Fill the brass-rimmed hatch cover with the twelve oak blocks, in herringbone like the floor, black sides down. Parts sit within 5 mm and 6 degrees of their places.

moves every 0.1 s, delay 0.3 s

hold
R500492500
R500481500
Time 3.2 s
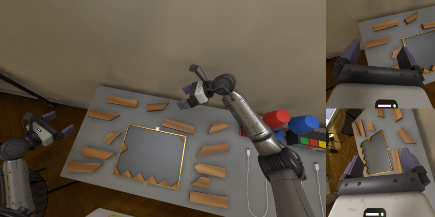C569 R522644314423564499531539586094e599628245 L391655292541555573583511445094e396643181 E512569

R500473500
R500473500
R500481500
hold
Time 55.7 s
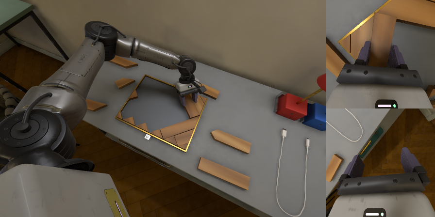C564 R610625188543588521542500409094e574587098 L533654331518585450406500467048e448587354 E556563

hold
hold
L500501499500500500518
hold
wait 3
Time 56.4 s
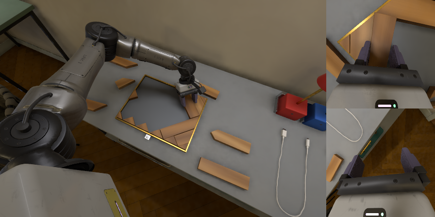C564 R610625188543588521542500409094e574587098 L533655331518585451406500467048e448587354 E556563

hold
L501495500
L500484499
L503470493500498500500
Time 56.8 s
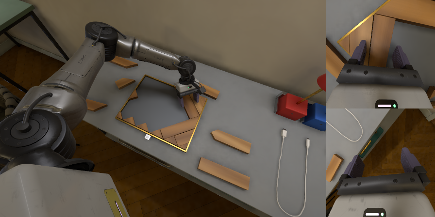C564 R610625188543588521542500409094e574587098 L533655331518585451406500467066e448587354 E556563

L507461482500494500500
L512465468501490500500e502482503
L516480454501486501500
L520493446500483501500
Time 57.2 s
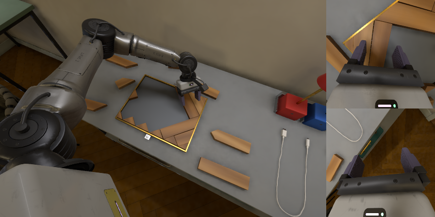C564 R610625188543588521542500409094e574587098 L534647329519585451406500465066e447585354 E556563

L521498443500482500500
L520500443500482500500
L520500444501482501500
L520500445501482501500
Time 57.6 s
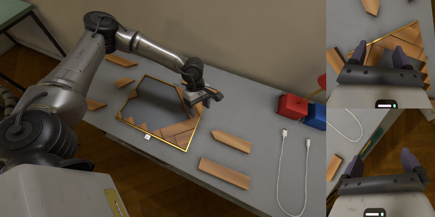C564 R610624188543588521542500409094e574587098 L541639310528586457416500446066e451579355 E556563

L520500444500482500500
L520500444500482500500e549511482
L519500445500482501500
L520503446500482501500
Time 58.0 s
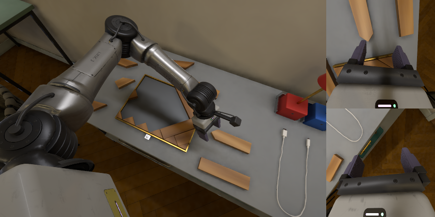C564 R610624188543588521542500409094e574587098 L549639287537587467432501427066e467581352 E556563

L519509448500483501500
L516516458500486501500
L511523473500491500500e524521476
L506523489
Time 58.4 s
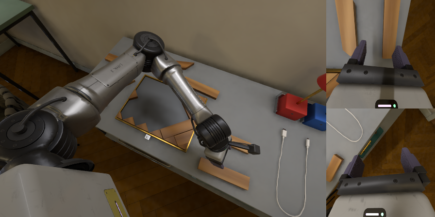C564 R610624188544588521542500409094e574587098 L558640264543587477452500412066e488588343 E556563

L502516497500499500500
L500508500
L500503500
hold
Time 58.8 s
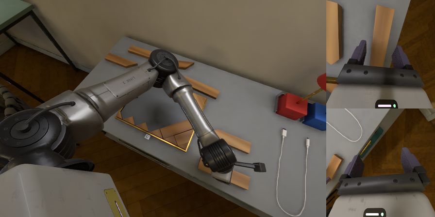C564 R610624188543588521542500409094e574587098 L562648254545587482462500408066e499597333 E556563

hold
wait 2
L503507499
L506514498
L507518497
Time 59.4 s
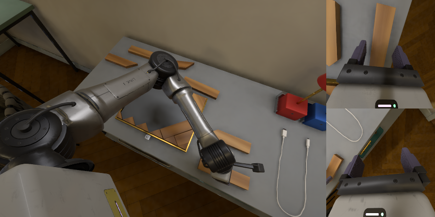C564 R610624188543588521542500409094e574587098 L562650254545588481462500408066e499598332 E556563

L506516497
L504511498
L502506499
L501503499
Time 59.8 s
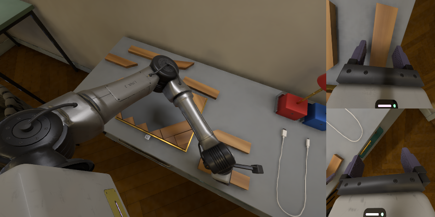C564 R610624188543588521542500409094e574587098 L564655253545588482462500408066e500601330 E556563

hold
L500500500
hold
hold
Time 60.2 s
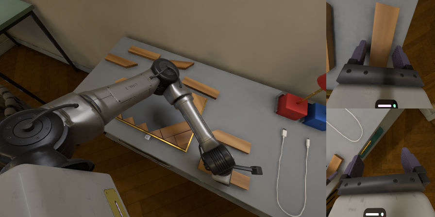C564 R610624188543588521542500409094e574587098 L565658253545588481462500408066e500603329 E556563

L500500500500500500474
hold
hold
hold
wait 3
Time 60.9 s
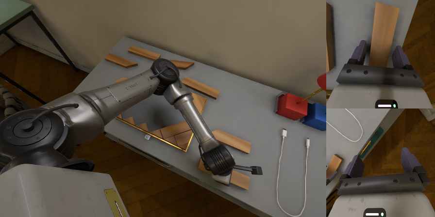C564 R610624188543588521542500409094e574587098 L565658253545587481462500408064e500603329 E556563

hold
L500493500
L500481500
L495469506500498500500e499480510
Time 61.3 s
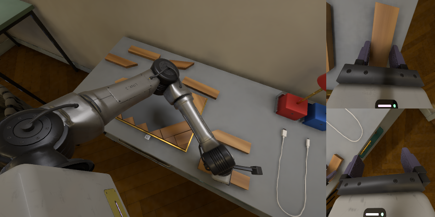C564 R610624188543588521542500409094e574587098 L565658253545587481462500408048e500603329 E556563

L485464518500494500500e489477518
L473470531500490500500e475482525
L463486540500486500500e461493529
L459498545500484500500e451500529
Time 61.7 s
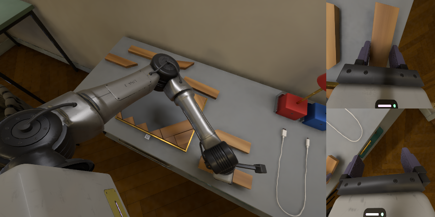C564 R610624188544588521542500409094e574587099 L563649254545587482464500407048e500600331 E556563

L461501547500483500500e448500526
L464501549500483501500e446496524
L467501551501483501500e445494521
L468501554500483500500e441491518
